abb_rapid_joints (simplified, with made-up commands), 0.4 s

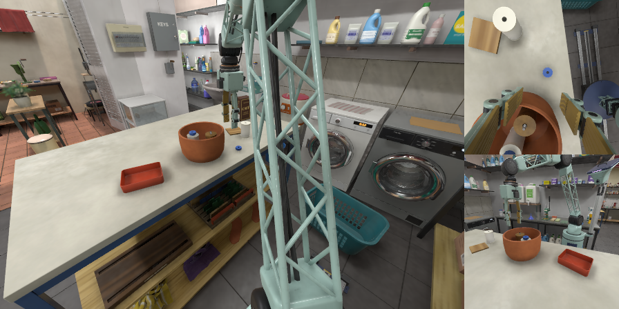R joints 36 27 85 0 67 -108, 673 -462 182, 0 -1 -100, -95 30 -1, 82. Torso joints 144. Camera 43 147 527, 60 -59 -53, -70 -71 0
MoveAbsJ [35.6,27.4,85.3,-0.2,66.9,-108.1], v10, fine, tool0;
g_MoveTo 82.1;
Set_torso [143.8];

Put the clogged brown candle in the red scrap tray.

MoveAbsJ [29.9,27.6,83.7,-0.2,68.5,-88.3], v300, fine, tool0;
